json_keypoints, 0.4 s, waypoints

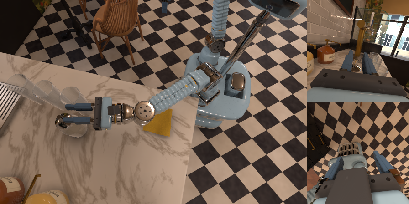R 424 -202 890, 0 0 -100, 0 -100 0, 94. L 555 611 1110, 93 31 19, 31 -95 2, 30. Camera 275 695 1581, 9 -36 -93, -97 -25 0
{"right": {"points": [424.6, -201.8, 1009.6, 424.4, -144.9, 889.5, 424.4, -258.9, 889.6]}, "left": {"points": [442.7, 574.5, 1087.1, 562.3, 587.7, 1110.6, 546.7, 635.2, 1109.7]}}

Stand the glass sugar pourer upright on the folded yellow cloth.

{"right": {"points": [424.7, -201.9, 1009.4, 424.5, -144.9, 889.5, 424.6, -258.9, 889.4]}, "left": {"points": [474.4, 569.9, 1076.5, 593.7, 597.8, 1081.6, 572.5, 643.0, 1085.0]}}
